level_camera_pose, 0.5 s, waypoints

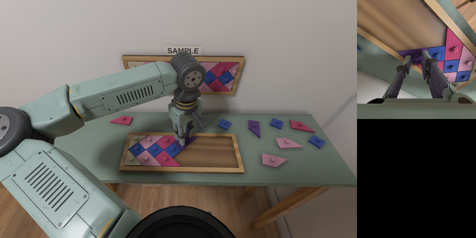R 19 462 347, 0 100 0, -80 0 -60, 24. Base. Camera 510, 0 74 67, 100 0 0
R505616337500600500420500440024 B500500500

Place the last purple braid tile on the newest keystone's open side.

R526608342500600500419500441024
